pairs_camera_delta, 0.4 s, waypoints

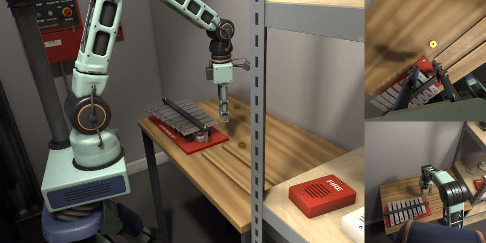R 142 -29 1096, 9 89 44, 1 44 -90, 43. Base. Camera 577, -10 -89 -44

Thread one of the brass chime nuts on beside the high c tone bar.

position x=+54 y=+51 z=-24 rotation rx=-2.7 ry=-23.9 rz=-12.0 grip=-1 | base forward=+0 left=+0 turn_left=+0.0
